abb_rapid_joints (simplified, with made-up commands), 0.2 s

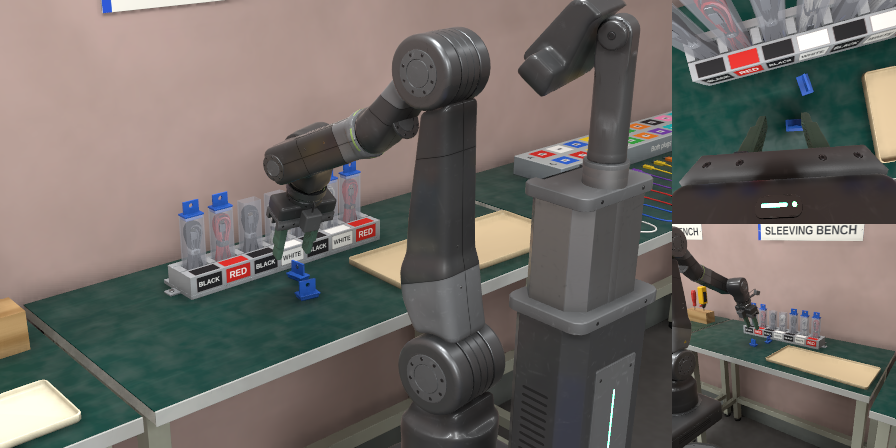R joints -6 12 103 -7 45 19, 496 -37 96, 37 -5 -93, -15 -99 -1, 49. Torso joints 227. Base. Camera -789 907 739, 73 -59 -35, -63 -77 -1
MoveAbsJ [-6.2,11.5,102.6,-7.0,44.7,18.9], v10, fine, tool0;
g_MoveTo 48.9;
Set_torso [227.0];
Set_base [0.0,0.0,0.0];

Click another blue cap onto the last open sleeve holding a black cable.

MoveAbsJ [-4.3,12.1,105.4,-7.1,42.3,18.9], v150, fine, tool0;
